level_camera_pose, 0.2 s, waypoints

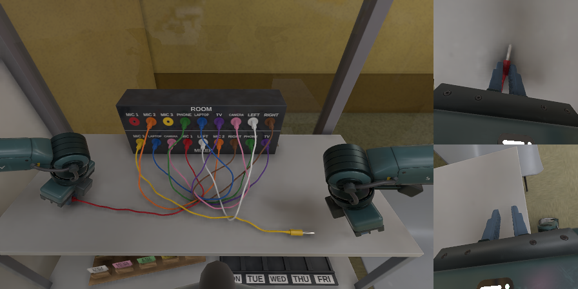R 310 432 233, 49 87 1, 2 0 -100, 23. L -384 464 322, -47 88 11, 23 0 97, 13. Base. Head 0 41. Camera 1283, 0 66 75, 100 0 0
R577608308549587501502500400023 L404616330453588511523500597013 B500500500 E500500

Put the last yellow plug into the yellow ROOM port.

L404613330453588511523500597000
